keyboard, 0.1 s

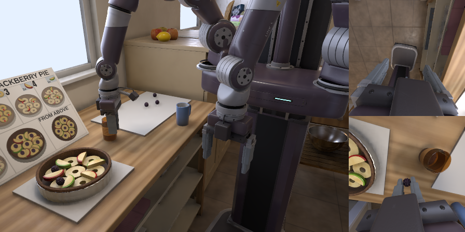R -216 415 794, 1 100 1, 3 -1 100, 21. L 130 359 521, 0 100 0, -81 0 59, 94. Base. Camera 502, 0 42 91, 100 0 0

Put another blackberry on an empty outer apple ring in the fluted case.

R> a16 r1 s17 x6
